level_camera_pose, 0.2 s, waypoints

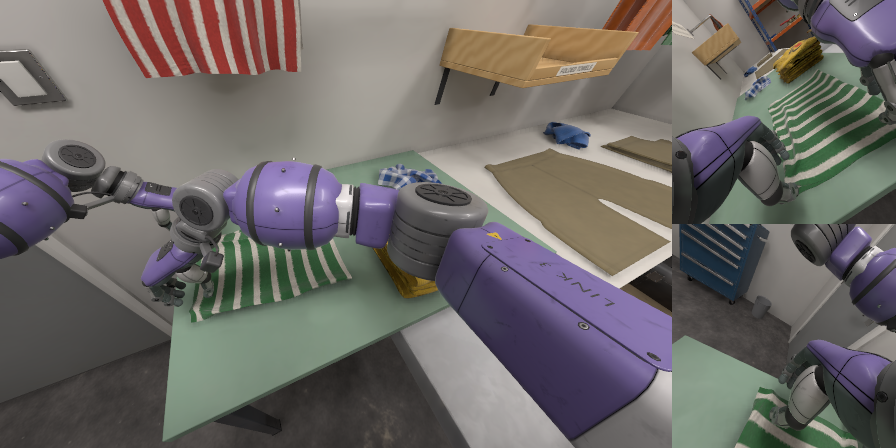R -267 388 201, 0 100 0, -97 0 -24, 36, tips 15 22 124, 21 72 125, 4 72 125, -13 72 122. L -337 390 366, 4 100 1, -93 5 -36, 35, tips 15 -22 124, 21 -72 125, 4 -72 125, -12 -73 122. Base. Head 0 45. Camera 1248, 0 71 71, 100 0 0
R433597300500600500403500476036t500500500i500500500m500500500r500500500 L416598342504600501407505464035t500500500i500500500m500500500r500500500 B500500500 E500500

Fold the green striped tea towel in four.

R432604300500600500403500477035 L415605342504600501407505464036 B499500500
